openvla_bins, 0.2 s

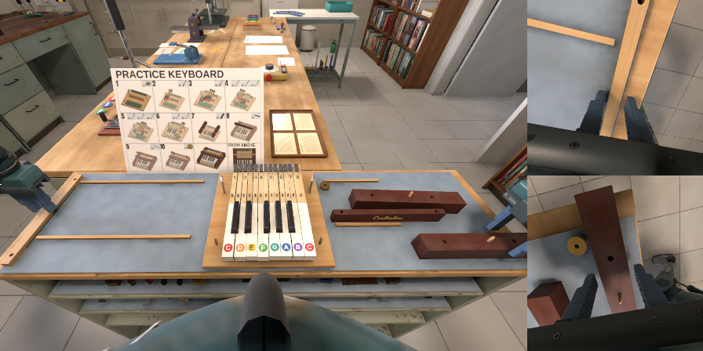R 512 132 472, 0 72 70, 1 70 -72, 51. L -549 77 555, 0 72 70, -100 0 0, 27. Base. Head 0 45. Camera 488, 0 -71 -70

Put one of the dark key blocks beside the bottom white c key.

128 132 131 128 128 128 119 128 128 128 128 128 128 64 128 128 128 128 128
